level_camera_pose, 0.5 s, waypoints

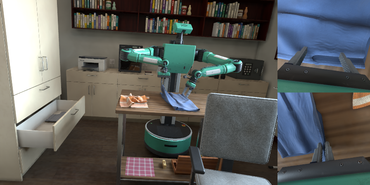R 249 361 1676, 0 100 -1, -100 0 2, 9. L 451 420 1597, -37 93 -1, -5 -1 100, 93. Base. Camera 909, 2 26 97, 100 -6 0
R562590669500600499400500502009 L613605649463593499495499600093 B500500500

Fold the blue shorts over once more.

R562590669500600499400500502007 L613604650469595495462492592082
